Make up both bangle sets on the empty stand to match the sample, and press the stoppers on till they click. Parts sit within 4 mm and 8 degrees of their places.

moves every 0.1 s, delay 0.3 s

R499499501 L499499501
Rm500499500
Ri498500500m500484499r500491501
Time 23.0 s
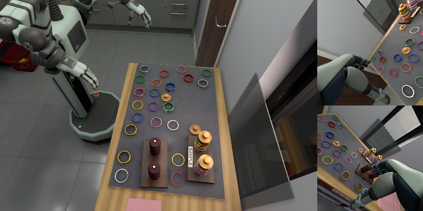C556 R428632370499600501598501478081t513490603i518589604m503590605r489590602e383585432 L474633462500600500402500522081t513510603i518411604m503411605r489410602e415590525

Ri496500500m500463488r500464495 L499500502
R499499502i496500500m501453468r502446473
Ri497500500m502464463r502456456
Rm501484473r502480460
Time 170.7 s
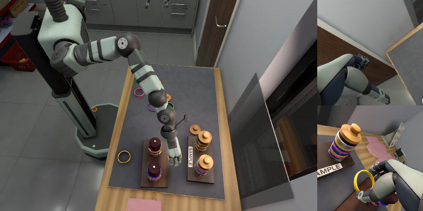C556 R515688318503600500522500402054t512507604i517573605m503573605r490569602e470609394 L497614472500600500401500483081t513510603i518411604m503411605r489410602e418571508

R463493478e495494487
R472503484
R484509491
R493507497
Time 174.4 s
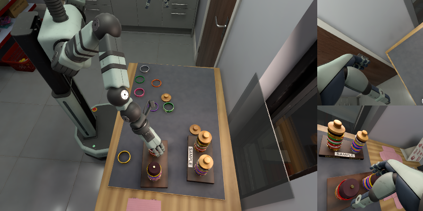C556 R495676329504597523565515425081t512491604i518588604m503587605r490588602e456588389 L497614472500600500401500483081t513510603i518411604m503411605r489410602e419571508

R498503543509482498500
R497506544509482498500e501500499
R495507544508482498500e503502500
R494509546508482498500e504503500
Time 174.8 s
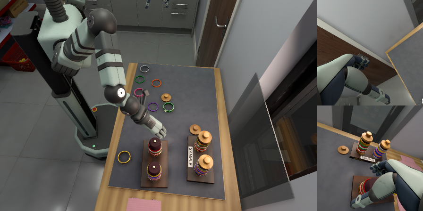C556 R495677348499594535582520447081t512491603i518588604m503587605r490588602e453584389 L497614472500600500401500483081t513510603i518411604m503411605r489410602e419571508

R492511547508482498500e504504499
R490512548508482498500e506507499
R489513548508482498500
R488515549508482498500
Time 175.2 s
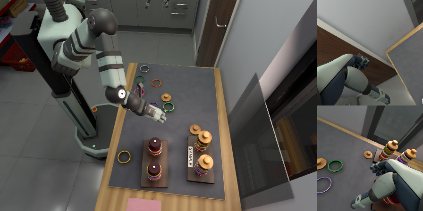C556 R493680367491589545594523473081t512491603i518588604m503587605r490588602e453584389 L497614472500600500401500483081t513510603i518411604m503411605r489410602e419571508

R488517549508482498500
R487517550508482498500
R487517550508482498500
R486517551508482498500
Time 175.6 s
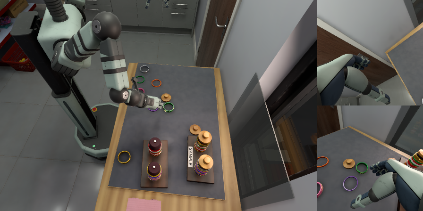C556 R488686387481584551598522501081t512491603i518588604m503587605r490588602e456587389 L497614472500600500401500483081t513510603i518411604m503411605r489410602e419571508

R486517551508482498500
R486517550508482498500e513520503
R487517551508482498500e513521504
R487517550508482498500e514524510
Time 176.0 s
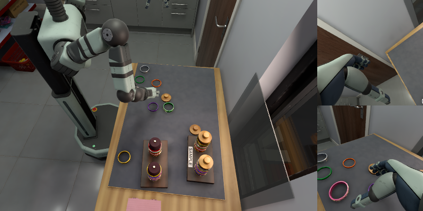C556 R482694408469578554594517529081t512491603i518588604m503587605r490588602e461594391 L497614472500600500401500483081t513510603i518411604m503411605r489410602e419571508

R487517550508483498500e515527517
R487517550508483497500
R487515548507483497500
R489512539506487498500
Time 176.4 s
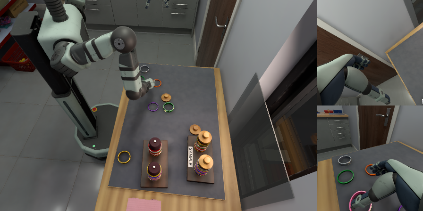C556 R477700427458573554585511552081t512491603i518588604m503587605r490588602e467602394 L497614472500600500401500483081t513510603i518411604m503411605r489410602e419571508

R492508528505491499500
R495504514
R497501504501498500500
hold
